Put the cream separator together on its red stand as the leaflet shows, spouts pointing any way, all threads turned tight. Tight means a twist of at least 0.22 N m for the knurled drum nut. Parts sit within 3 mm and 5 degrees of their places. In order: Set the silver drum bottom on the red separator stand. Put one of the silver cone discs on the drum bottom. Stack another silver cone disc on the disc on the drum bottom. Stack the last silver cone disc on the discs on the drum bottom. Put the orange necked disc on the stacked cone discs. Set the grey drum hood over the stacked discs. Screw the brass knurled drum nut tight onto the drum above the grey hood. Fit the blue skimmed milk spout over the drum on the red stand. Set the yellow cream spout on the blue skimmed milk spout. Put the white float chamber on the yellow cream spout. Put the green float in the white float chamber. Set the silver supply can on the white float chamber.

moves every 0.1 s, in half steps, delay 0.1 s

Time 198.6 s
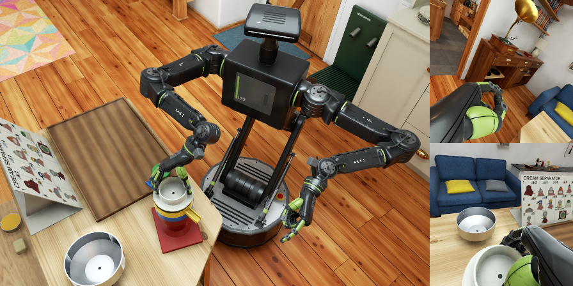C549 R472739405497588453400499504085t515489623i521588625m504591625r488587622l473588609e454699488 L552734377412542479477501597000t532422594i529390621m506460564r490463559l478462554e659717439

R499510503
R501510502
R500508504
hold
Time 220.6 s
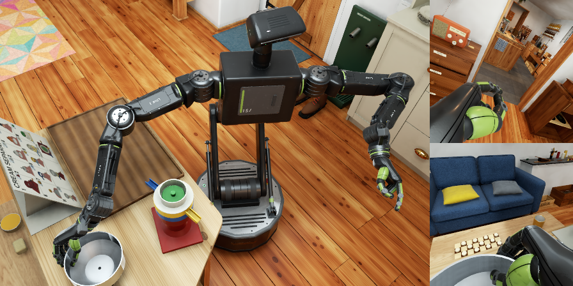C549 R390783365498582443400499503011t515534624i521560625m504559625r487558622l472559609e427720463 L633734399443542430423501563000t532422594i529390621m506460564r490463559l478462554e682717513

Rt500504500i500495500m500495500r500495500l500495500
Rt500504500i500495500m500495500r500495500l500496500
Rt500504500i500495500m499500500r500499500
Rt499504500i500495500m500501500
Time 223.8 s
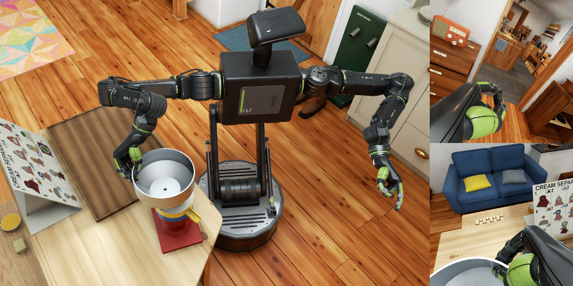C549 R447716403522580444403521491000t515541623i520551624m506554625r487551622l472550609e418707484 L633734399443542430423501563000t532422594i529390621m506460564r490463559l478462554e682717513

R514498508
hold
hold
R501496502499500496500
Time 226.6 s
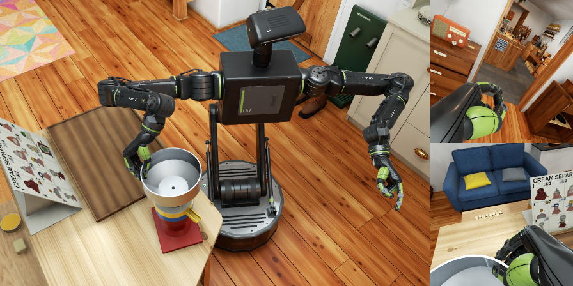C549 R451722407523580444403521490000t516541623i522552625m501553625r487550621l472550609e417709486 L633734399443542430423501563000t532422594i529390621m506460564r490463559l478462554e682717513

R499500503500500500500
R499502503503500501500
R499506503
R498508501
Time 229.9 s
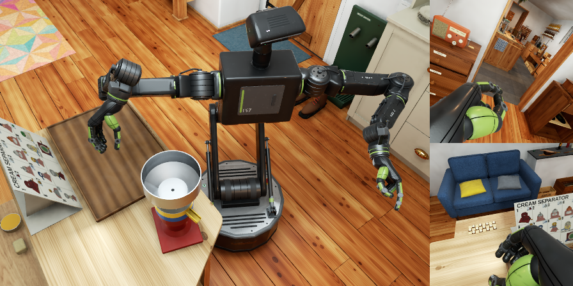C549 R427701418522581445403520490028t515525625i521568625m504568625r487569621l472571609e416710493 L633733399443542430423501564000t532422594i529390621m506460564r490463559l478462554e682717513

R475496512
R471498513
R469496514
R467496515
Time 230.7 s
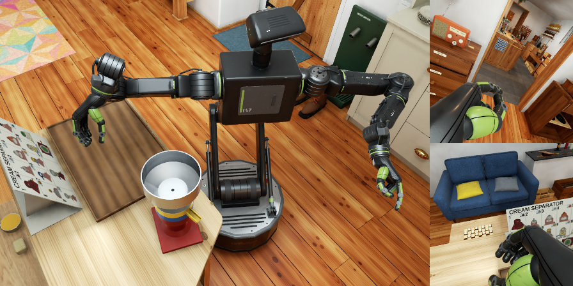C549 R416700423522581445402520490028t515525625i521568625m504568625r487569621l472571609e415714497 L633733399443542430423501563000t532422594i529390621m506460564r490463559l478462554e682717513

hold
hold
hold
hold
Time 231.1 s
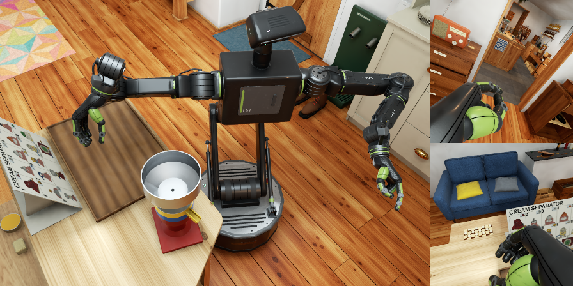C549 R416700422522581445402520490028t515525625i521568625m504568625r487569621l472571609e415714497 L633734399443542430423501563000t532422594i529390621m506460564r490463559l478462554e682717513

hold
hold
hold
hold
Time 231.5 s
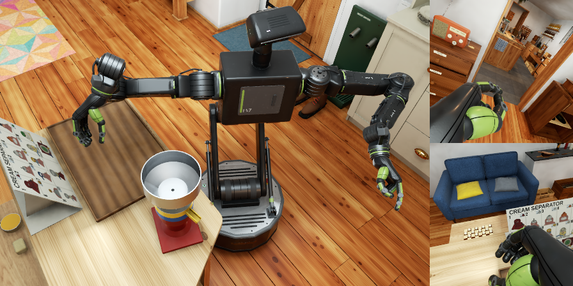C549 R416700422522581445402519490028t515525625i521568625m504568625r487569621l472571609e415714497 L633734399443542430423501563000t532422594i529390621m506460564r490463559l478462554e682717513

done
